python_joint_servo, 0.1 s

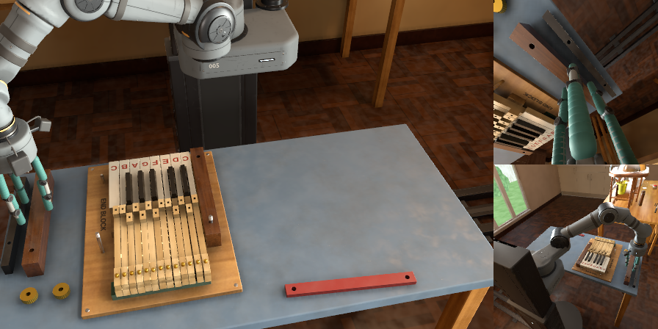R joints 16 47 55 74 -16 59 -79, 417 -458 58, 0 -1 -100, 1 -100 1, 53. Torso joints 717. Base. Camera 1219 -150 840, -72 14 -67, 19 98 0
arm.servo_j([0.288, 0.818, 0.956, 1.290, -0.282, 1.037, -1.386])
arm.gripper.move(0.053)
torso.move(0.717)
base.move(0.000, 0.000, 0.000)

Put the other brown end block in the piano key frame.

arm.servo_j([0.286, 0.820, 0.971, 1.287, -0.278, 1.023, -1.373])
